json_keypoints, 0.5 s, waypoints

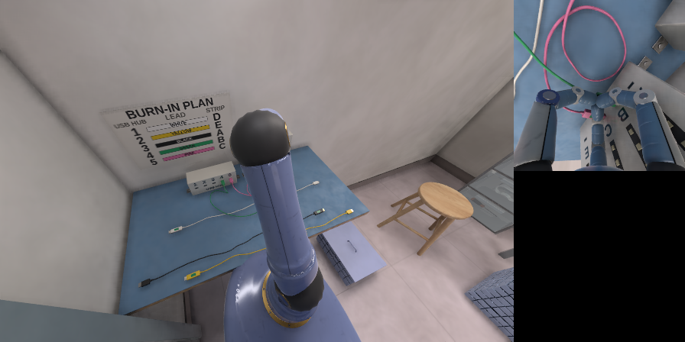R 500 -112 827, 23 4 -97, 97 1 23, 0, tips 0 -13 131, 6 1 127, -6 1 128. Base. Camera 13 121 1419, 64 -25 -73, -37 -93 0
{"arm": {"points": [472.9, -116.7, 943.9, 490.2, -112.1, 824.8, 510.0, -111.9, 829.5], "thumb": [0.0, -12.5, 131.3], "index": [6.1, 0.6, 127.4], "middle": [-5.9, 0.6, 127.7]}, "base": [0.0, 0.0, 0.000]}

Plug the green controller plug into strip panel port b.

{"arm": {"points": [477.0, -115.9, 943.9, 492.0, -111.4, 824.1, 518.1, -111.1, 830.4], "thumb": [0.0, -11.5, 133.3], "index": [10.1, 5.6, 132.5], "middle": [-9.9, 5.6, 132.7]}, "base": [0.5, 0.0, 0.000]}
